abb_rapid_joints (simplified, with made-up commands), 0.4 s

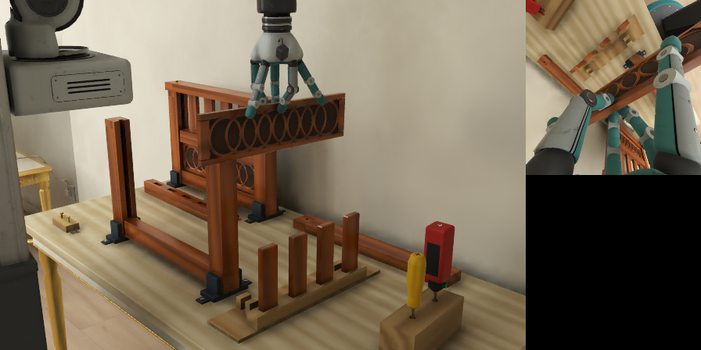R joints 14 18 124 0 38 -112, 472 -105 419, 0 0 -100, -13 99 0, 7, tips 0 -12 146, 98 -32 141, 6 10 146, -6 10 146, -98 -32 141. Torso joints 874. Base. Camera -218 -1112 650, 52 80 -30, 84 -55 -1
MoveAbsJ [14.3,17.6,124.4,-0.2,37.7,-111.5], v10, fine, tool0;
g_MoveTo 7.1;
Set_thumb [0.0,-11.6,145.5];
Set_index [98.4,-31.9,141.1];
Set_middle [6.1,9.8,145.5];
Set_ring [-6.1,9.8,145.9];
Set_little [-98.4,-31.9,141.1];
Set_torso [874.4];
Set_base [0.0,0.0,0.0];

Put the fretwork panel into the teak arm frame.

MoveAbsJ [10.0,9.5,127.9,0.5,42.6,-93.7], v150, fine, tool0;
g_MoveTo 17.0;
Set_thumb [0.0,17.8,122.1];
Set_index [100.1,-32.5,139.6];
Set_middle [-5.9,-14.2,126.5];
Set_ring [5.9,-15.2,125.9];
Set_little [-100.2,-32.4,139.6];
